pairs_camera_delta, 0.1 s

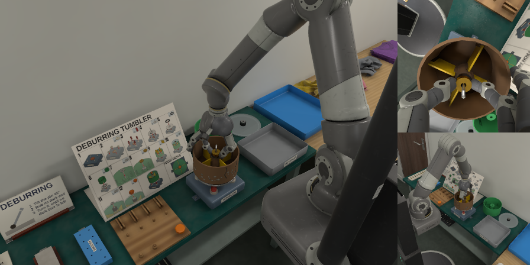R 63 67 1199, 1 77 64, -87 -32 39, 23, tips 0 -25 175, 30 94 177, 0 22 177, -30 95 176. Base. Camera 1812, -1 -77 -64

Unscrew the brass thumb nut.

position x=+0 y=+0 z=-1 rotation rx=-0.2 ry=-19.4 rz=-16.1 grip=-15 thumb thumb_x=+0 thumb_y=+17 thumb_z=-6 index index_x=+0 index_y=+0 index_z=+0 middle middle_x=+0 middle_y=-26 middle_z=-11 ring ring_x=+0 ring_y=+0 ring_z=+0 | base forward=+0 left=+0 turn_left=+0.0
